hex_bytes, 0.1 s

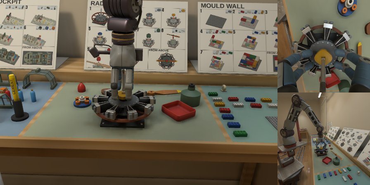R -40 281 626, 0 100 0, 2 0 100, 52, tips 18 -34 133, 18 34 133, -18 34 133, -18 -34 134. Base. Camera 355, 1 40 92, 100 -2 0

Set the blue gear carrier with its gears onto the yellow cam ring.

8027FF73A80080080095A800800800800800800800800800800800800800800800
